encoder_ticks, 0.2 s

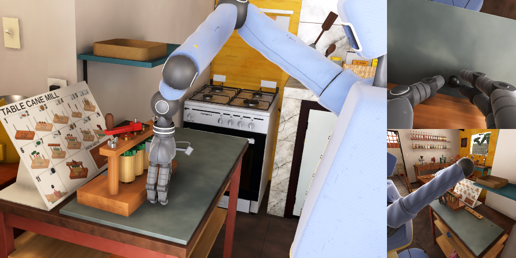R joints 120 3 -105 115 -65 22 92, 544 179 34, -1 1 -100, -35 94 1, 28, tips 0 -25 177, 15 25 178, -15 25 178. Torso joints 508. Base. Camera -29 1018 573, 47 -82 -32, -85 -52 6
3415,2087,855,3355,1309,2297,3094,28,0,-25,177,15,25,178,-15,25,178,508,0,0,2048

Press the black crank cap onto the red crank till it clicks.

3414,2087,855,3355,1309,2297,3094,20,0,-21,176,15,20,178,-15,21,178,508,0,0,2048
